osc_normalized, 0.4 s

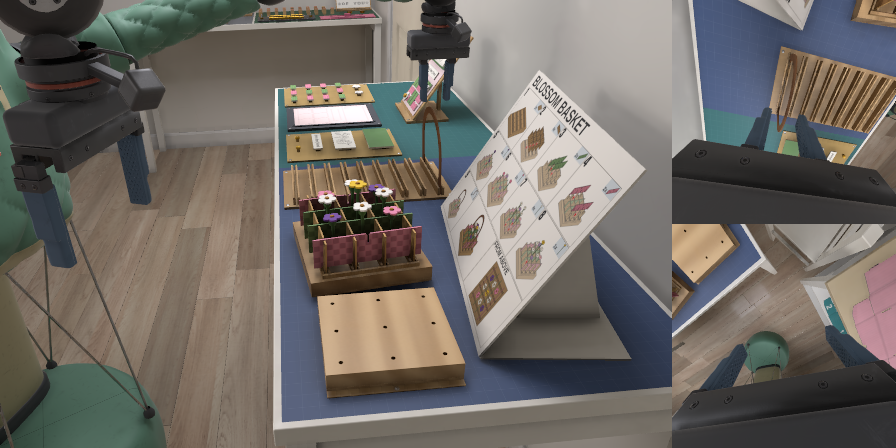R 645 -361 267, 0 0 -100, 0 -100 0, 110. L 873 367 188, 0 0 -100, -94 -35 0, 35. Camera 984 -756 516, -24 84 -48, 96 26 -3

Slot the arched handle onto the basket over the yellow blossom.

[-0.001, -0.002, 0.000, 0.000, 0.000, -0.001, -1.00, 0.003, -0.009, -0.046, 0.000, 0.000, -0.001, 0.37]
